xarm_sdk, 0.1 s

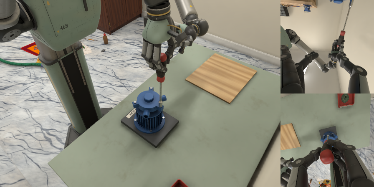R 571 3 362, 9 0 -100, -15 -99 -2, 23, tips 0 -22 144, 23 9 147, 0 19 146, -23 9 146. L 484 180 315, 1 -98 21, 100 1 0, 48, tips 0 34 145, 23 -101 131, 0 -32 147, -23 -103 129. Base. Camera 869 -401 761, -48 49 -73, 75 66 -5
right.set_servo_cartesian([570.9, 3.4, 361.6, -179.1, -5.1, -8.7])
right.set_gripper_position(155)
right.move_thumb(0.0, -22.0, 144.0)
right.move_index(23.0, 8.6, 147.1)
right.move_middle(0.0, 18.7, 145.7)
right.move_ring(-23.0, 9.1, 145.7)
left.set_servo_cartesian([483.8, 180.2, 314.9, 0.7, 77.9, -88.5])
left.set_gripper_position(324)
left.move_thumb(0.0, 34.0, 144.8)
left.move_index(23.0, -100.7, 130.9)
left.move_middle(0.0, -31.7, 146.7)
left.move_ring(-23.0, -102.6, 129.1)
base.move(0.0, 0.0, 0.0)

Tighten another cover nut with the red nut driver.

right.set_servo_cartesian([570.8, 3.3, 361.9, -179.2, -5.0, -18.2])
right.set_gripper_position(56)
right.move_thumb(0.0, 10.0, 127.9)
right.move_index(23.0, 8.8, 147.2)
right.move_middle(0.0, -25.6, 116.9)
right.move_ring(-23.0, 9.7, 145.8)
left.set_servo_cartesian([484.0, 180.6, 314.6, 0.8, 77.8, -88.5])
left.set_gripper_position(320)
left.move_thumb(0.0, 33.7, 144.8)
left.move_index(23.0, -102.8, 128.9)
left.move_middle(0.0, -32.2, 146.6)
left.move_ring(-23.0, -102.5, 129.2)
base.move(0.1, 0.0, 0.0)
